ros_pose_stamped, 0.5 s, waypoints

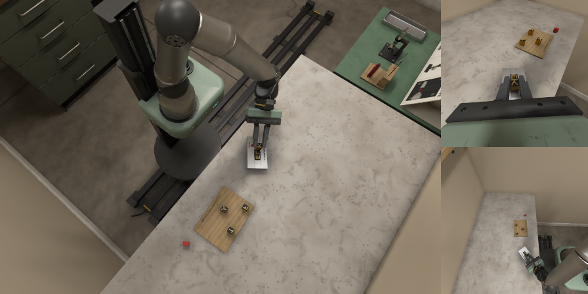R 417 14 937, 44 -68 -58, -79 -61 12, 19. Camera 518 -323 1790, -22 27 -94, 78 62 0
pose: {position: {x: 0.4174, y: 0.0144, z: 0.9371}, orientation: {x: 0.811, y: -0.368, z: 0.383, w: 0.247}}
gripper: {position: 0.0190}

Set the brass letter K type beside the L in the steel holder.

pose: {position: {x: 0.4167, y: 0.0157, z: 0.9321}, orientation: {x: 0.811, y: -0.372, z: 0.378, w: 0.248}}
gripper: {position: 0.0000}
